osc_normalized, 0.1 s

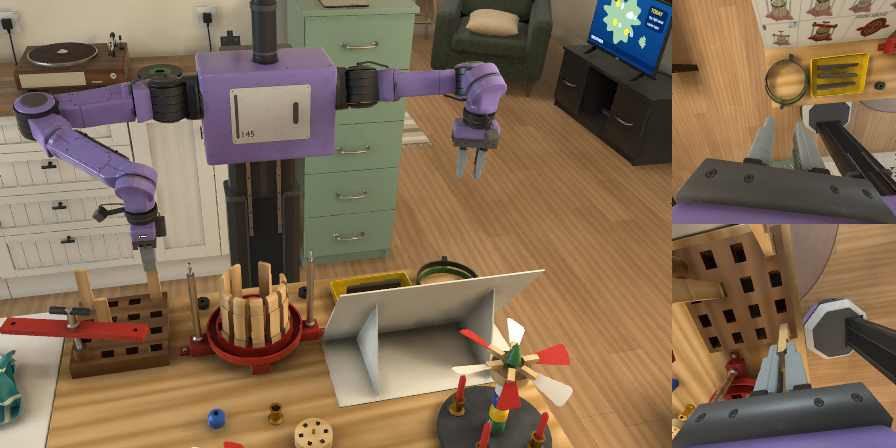R 373 -321 146, 0 0 -100, -100 1 0, 11. L 419 409 333, 0 -1 -100, -28 -96 1, 28. Base. Camera 1557 -207 1019, -80 22 -56, 24 97 3

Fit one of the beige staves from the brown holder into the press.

[0.001, 0.002, 0.069, 0.000, 0.000, 0.000, 1.00, 0.000, 0.000, 0.000, 0.000, 0.000, 0.000, 0.40, 0.000, 0.000, 0.000]
